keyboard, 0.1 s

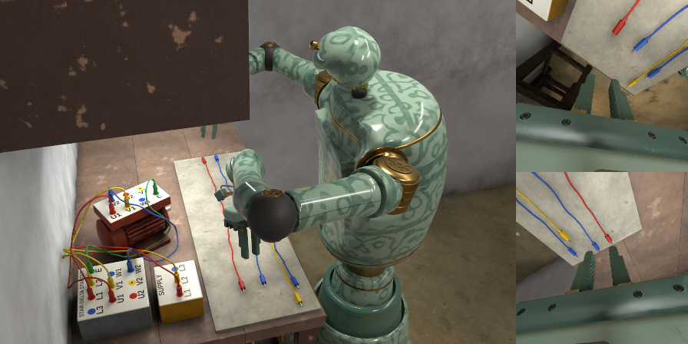R -164 838 1462, -13 95 28, -99 -14 -1, 22. L -22 864 934, 5 94 -34, 78 17 60, 22. Base. Camera 1020, 0 56 83, 100 0 0

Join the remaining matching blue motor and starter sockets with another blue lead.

R> d12 f14 w15 i3 q2 L> d16 f11 w6 k3 e2 l3
